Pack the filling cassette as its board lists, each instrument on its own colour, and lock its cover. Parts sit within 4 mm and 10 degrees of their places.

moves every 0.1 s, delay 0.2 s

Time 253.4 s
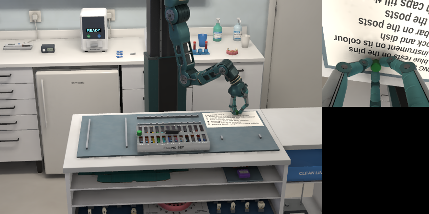C525 R598783856500600500404500528019t500484653i516509653m484509653e539755903

R500497500
R500493500i478487485
R499487499
R498481498
R498481498
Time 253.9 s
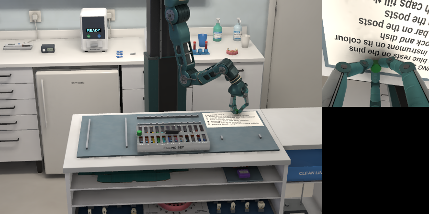C525 R598782856500600500404500528015t500486651i514508652m485509651e540755903

R499486499
R499492499
hold
hold
hold
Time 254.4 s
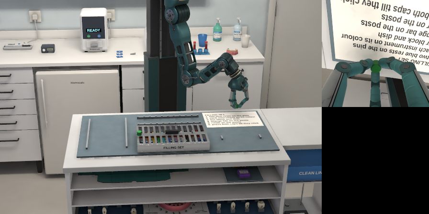C525 R598775856501600500404501528015t500486651i514508651m485509651e542754900

R497499496
R493498491500501500500
R486495482
R480492475500502500500
R473490466500502500500
R468489461500503500500
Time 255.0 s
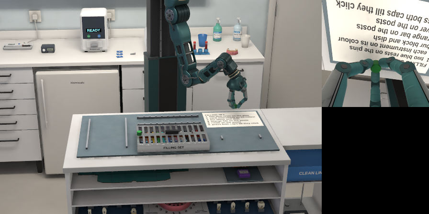C525 R595774852501600500404500529015t500486651i514508651m485509651e542754898

R466489459500503501500
R466489459500503501500
R467490458499503500500
R466491458499503500500
R466494457500503501500
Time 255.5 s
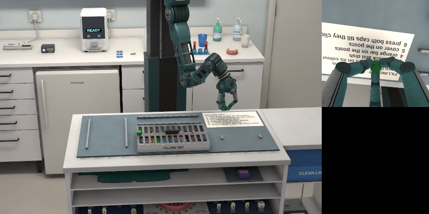C525 R578768833500600501406500533015t500486651i514508651m485509651e539750886

R466497457500503501500
R467499457499503500500
R467500457499503500500
R467500457499503500500i478489486
R467501458500503500500t500516491i478489486
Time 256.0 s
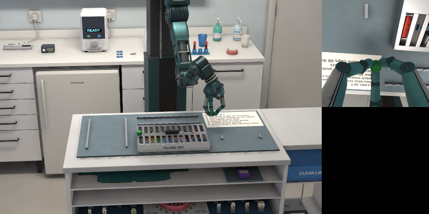C525 R561766812500600500408500538015t500486651i514508651m485509651e533744872

R468501458499503500500i478489486
R469501461499503500500i478489486
R474503467i478489486
R480505474i478489486
R487505483i478489486
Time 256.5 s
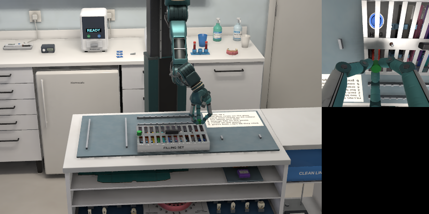C525 R544766790501600500410500543015t500486651i514508652m485509651e525734859

R492504490i478489486
R497503496i477489486
R499501499500501500500i477489485m523487485
Ri477489485
Ri477489485
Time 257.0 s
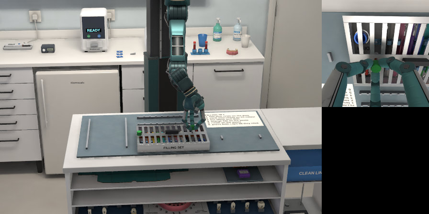C525 R537768782501600500410501544015t500486651i514508652m485509651e522728854

Ri478489486
R500502500i478489486
R500505500i477489486
R500508500i477489486
R500509500i477489486
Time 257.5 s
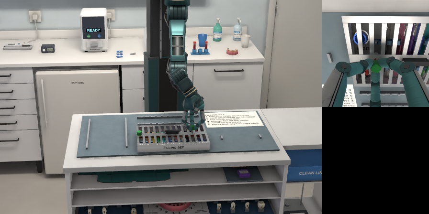C525 R537769782501600500410501544015t500486651i514508651m485509651e522728854

R500507500i477489486
R500504500i477489486
Ri477489485
R501501499i477489485
Ri477490486
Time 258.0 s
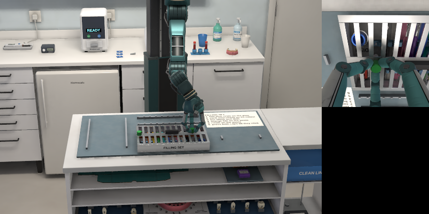C525 R537772782501600500410501544015t500486651i514508651m485509651e522729854

Ri477490486
R501501500t500519489i473487482m527485481
R501504500t500527483i466483472m535480472
R501507500t499528482i465482471m536480470
R500509500i465482471
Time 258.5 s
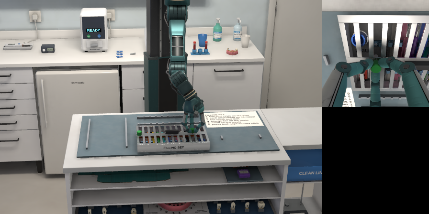C525 R537772782501600500410501544014t500487651i514508651m485509651e522729854

R500509500i465482471m536479469
R500512500i465483472m536480470
R500514500i465483472
R500515500t500527481i466481471m535480471
R500516500
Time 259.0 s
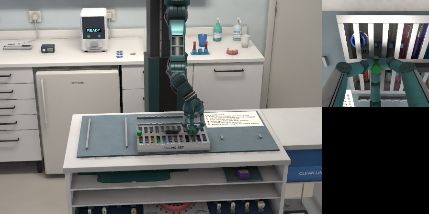C525 R537774782501600499410501544013t500488651i513507650m485509651e522729855

R500516500
hold
R500512500
R500508501
R500505501
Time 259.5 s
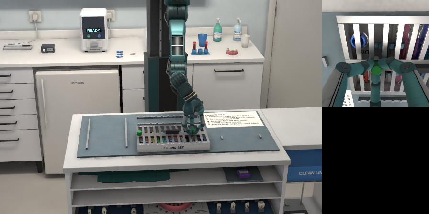C525 R537774782501600499410501544013t500489650i513507650m484509650e522729854

R500502501
R500499501
R500497501
hold
hold
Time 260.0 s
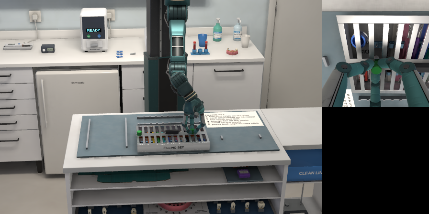C525 R537774782501600500410501544013t500489650i513507650m484509651e522729855

hold
Rt500520488i474485481m529483480
Rt500507496i490494495m511494495
Rt500499500i500500501m500500501
Rt500499500i501500500m499500500
R500500500t500499499i501500499m499501499
